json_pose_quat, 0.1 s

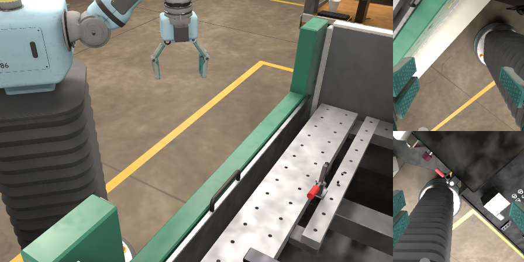R 552 -212 1277, 0 0 -100, 0 -100 0, 120. L 294 417 1315, 0 1 -100, -3 -100 -1, 101. Camera 1162 273 1746, -81 17 -57, 21 98 1
{"right": {"position": [0.552, -0.212, 1.277], "rotation": [0.000, 1.000, 0.000, 0.000], "gripper": 0.120}, "left": {"position": [0.294, 0.417, 1.315], "rotation": [0.003, -1.000, 0.015, 0.000], "gripper": 0.101}}

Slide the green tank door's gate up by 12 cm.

{"right": {"position": [0.553, -0.212, 1.277]}, "left": {"position": [0.317, 0.431, 1.288], "rotation": [0.020, -0.997, 0.071, -0.008], "gripper": 0.090}}
